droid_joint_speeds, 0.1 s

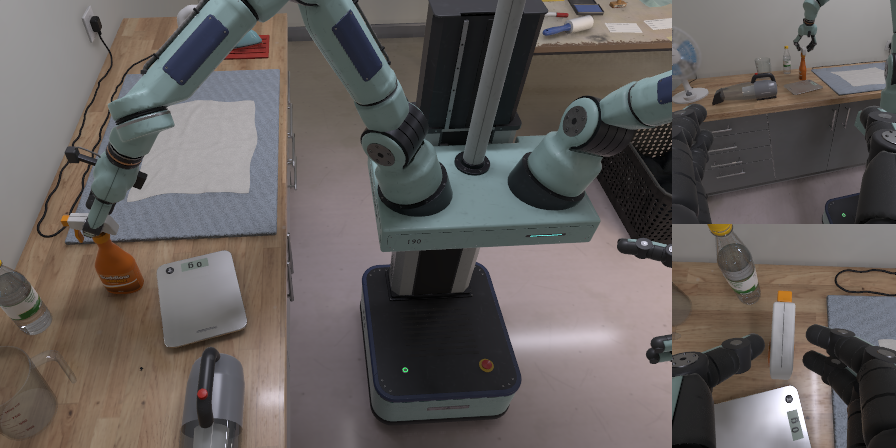R joints 126 3 69 102 -61 46 141, 253 -826 223, -2 -54 -84, -100 4 0, 41, tips 0 -32 176, 15 32 178, -15 32 178. L joints 6 29 -3 95 22 105 -67, 551 80 313, -17 -96 -21, -99 17 2, 152, tips 0 92 177, 15 -91 178, -15 -91 178. Torso joints 541. Camera 978 -405 972, -67 4 -74, 6 100 0

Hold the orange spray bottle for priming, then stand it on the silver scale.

[-0.17, 0.06, -0.18, 0.03, -0.09, -0.05, 0.09, 0.79, 0.000, 0.109, -0.029, 0.000, -0.074, -0.014, 0.000, -0.073, -0.014, 0.01, 0.00, 0.00, 0.03, 0.01, -0.02, -0.02, 0.00, 0.000, 0.000, 0.000, 0.000, 0.000, 0.000, 0.000, 0.000, 0.000, 0.014]
